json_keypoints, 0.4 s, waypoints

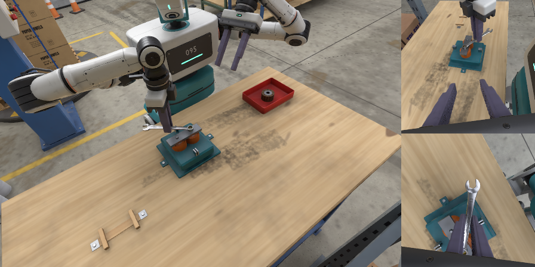R 310 -230 983, -3 -4 -100, -73 68 -1, 13. L 296 40 1087, 18 -63 -75, -96 -28 0, 52. Camera 805 -408 1488, -58 35 -74, 60 79 -10
{"right": {"points": [313.1, -224.9, 1102.9, 321.7, -241.0, 983.2, 298.0, -218.8, 982.9]}, "left": {"points": [274.2, 116.1, 1177.6, 261.4, 30.0, 1087.5, 330.9, 50.3, 1087.2]}}

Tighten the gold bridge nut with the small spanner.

{"right": {"points": [309.4, -229.6, 1096.5, 317.0, -237.4, 976.6, 302.1, -223.5, 976.5]}, "left": {"points": [273.7, 116.1, 1177.6, 261.0, 30.0, 1087.4, 330.5, 50.4, 1087.2]}}
